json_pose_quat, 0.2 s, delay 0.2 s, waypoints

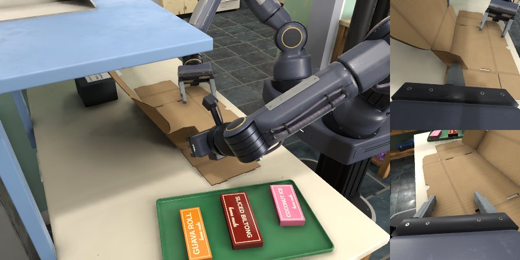R 455 -125 17, 20 85 -48, 97 -23 0, 88. L 576 119 53, 12 -84 -53, -99 -14 0, 0. Base. Camera 830 719 542, -32 -75 -58, -92 40 -1
{"right": {"position": [0.455, -0.125, 0.017], "rotation": [0.315, -0.675, -0.535, -0.398], "gripper": 0.088}, "left": {"position": [0.576, 0.119, 0.053], "rotation": [0.315, 0.662, -0.573, 0.365], "gripper": 0.000}, "base": [0.000, 0.000, 0.000]}

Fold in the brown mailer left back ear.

{"right": {"position": [0.454, -0.126, 0.011], "rotation": [0.310, -0.681, -0.537, -0.390]}, "left": {"position": [0.575, 0.066, 0.043], "rotation": [0.274, 0.722, -0.496, 0.398]}}
